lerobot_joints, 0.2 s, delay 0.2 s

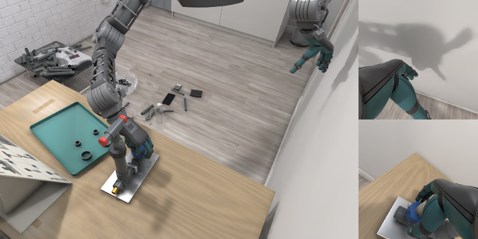R joints 14 44 -4 77 72 -69 -54, 540 -454 75, 0 -2 -100, 73 68 -2, 59, tips 15 10 124, 23 84 126, 7 83 125, -10 41 66. L joints 114 16 -119 85 97 -100 145, 556 128 316, -3 -6 -100, -8 -100 6, 96, tips 15 12 123, 21 -106 124, 4 -106 125, -13 -107 122. Torso joints 385. Base. Camera 1078 -514 766, -66 25 -71, 31 95 5
{"right_j1.pos": 14.1, "right_j2.pos": 44.1, "right_j3.pos": -3.6, "right_j4.pos": 77.3, "right_j5.pos": 71.7, "right_j6.pos": -69.0, "right_j7.pos": -54.0, "right_grip.pos": 61, "right_thumb_x.pos": 14.7, "right_thumb_y.pos": 9.7, "right_thumb_z.pos": 124.4, "right_index_x.pos": 23.5, "right_index_y.pos": 84.1, "right_index_z.pos": 125.7, "right_middle_x.pos": 6.7, "right_middle_y.pos": 83.4, "right_middle_z.pos": 125.2, "right_ring_x.pos": -10.0, "right_ring_y.pos": 40.7, "right_ring_z.pos": 65.8, "left_j1.pos": 113.6, "left_j2.pos": 16.0, "left_j3.pos": -118.8, "left_j4.pos": 84.6, "left_j5.pos": 97.5, "left_j6.pos": -100.4, "left_j7.pos": 145.0, "left_grip.pos": 100, "left_thumb_x.pos": 15.0, "left_thumb_y.pos": 12.0, "left_thumb_z.pos": 123.1, "left_index_x.pos": 21.1, "left_index_y.pos": -105.7, "left_index_z.pos": 124.2, "left_middle_x.pos": 4.0, "left_middle_y.pos": -106.2, "left_middle_z.pos": 125.3, "left_ring_x.pos": -12.6, "left_ring_y.pos": -106.9, "left_ring_z.pos": 121.5, "t1.pos": 385.1, "forward.pos": 0.0, "left.pos": 0.0, "turn_left.pos": 0.0}

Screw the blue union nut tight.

{"right_j1.pos": 23.1, "right_j2.pos": 43.7, "right_j3.pos": -8.6, "right_j4.pos": 66.9, "right_j5.pos": 78.6, "right_j6.pos": -79.6, "right_j7.pos": -75.2, "right_grip.pos": 44, "right_thumb_x.pos": 14.8, "right_thumb_y.pos": 15.5, "right_thumb_z.pos": 124.4, "right_index_x.pos": 23.5, "right_index_y.pos": 78.6, "right_index_z.pos": 125.8, "right_middle_x.pos": 6.7, "right_middle_y.pos": 77.2, "right_middle_z.pos": 125.3, "right_ring_x.pos": -10.0, "right_ring_y.pos": 40.7, "right_ring_z.pos": 65.9, "left_j1.pos": 113.6, "left_j2.pos": 16.0, "left_j3.pos": -118.8, "left_j4.pos": 84.6, "left_j5.pos": 97.5, "left_j6.pos": -100.4, "left_j7.pos": 145.0, "left_grip.pos": 100, "left_thumb_x.pos": 15.0, "left_thumb_y.pos": 12.0, "left_thumb_z.pos": 123.1, "left_index_x.pos": 21.1, "left_index_y.pos": -105.7, "left_index_z.pos": 124.2, "left_middle_x.pos": 4.0, "left_middle_y.pos": -106.2, "left_middle_z.pos": 125.3, "left_ring_x.pos": -12.6, "left_ring_y.pos": -106.9, "left_ring_z.pos": 121.5, "t1.pos": 385.1, "forward.pos": 0.0, "left.pos": 0.0, "turn_left.pos": 0.0}
